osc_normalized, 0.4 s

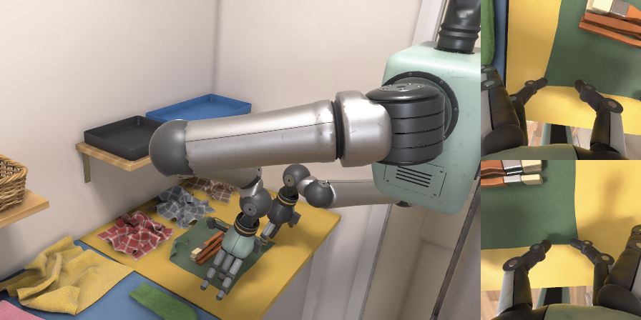R 417 -96 836, 26 0 -97, -1 -100 0, 30, tips 0 -25 145, 23 103 129, 0 22 147, -23 102 130. L 422 117 850, 25 0 -97, 15 -99 4, 43, tips 0 31 145, 23 -99 132, 0 -29 147, -23 -102 129. Base. Camera -24 854 1549, 47 -79 -41, -84 -54 8

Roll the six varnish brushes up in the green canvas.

[-0.003, -0.001, -0.004, 0.000, 0.000, 0.000, 0.52, 0.000, 0.000, 0.000, 0.000, 0.000, 0.000, 0.000, 0.000, 0.000, 0.000, 0.000, 0.000, -0.034, 0.002, -0.056, 0.025, -0.019, -0.095, 0.33, 0.000, 0.000, 0.000, 0.000, 0.000, 0.000, 0.000, 0.000, 0.000, 0.000, 0.000, 0.000, 0.000, 0.000, 0.000]
